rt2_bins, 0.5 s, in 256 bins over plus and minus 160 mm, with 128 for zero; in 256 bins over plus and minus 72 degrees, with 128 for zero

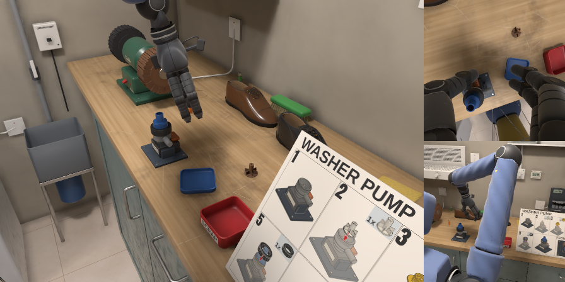R 717 10 168, 21 -16 -96, -36 -93 8, 60, tips 0 -42 177, 15 40 178, -15 40 178. Base. Camera 385 -710 559, 40 74 -53, 87 -49 -2

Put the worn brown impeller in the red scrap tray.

0 169 74 122 109 114 155 155 128 128 128 128 128 128 128 128 128 128 128 128
